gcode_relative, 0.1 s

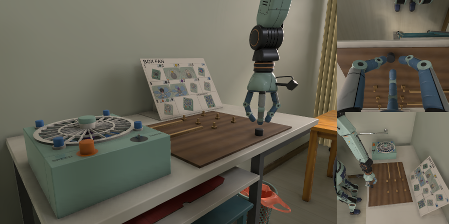R 353 -162 66, -1 0 -100, 51 86 0, 32, tips 0 -24 147, 21 12 146, -21 12 147. Base. Camera -21 526 255, 76 -62 -22, -63 -77 -2

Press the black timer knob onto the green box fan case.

G91 G1 X1.2 Y-1.9 Z-7.0 A0.0 B0.0 C0.0 S32.8
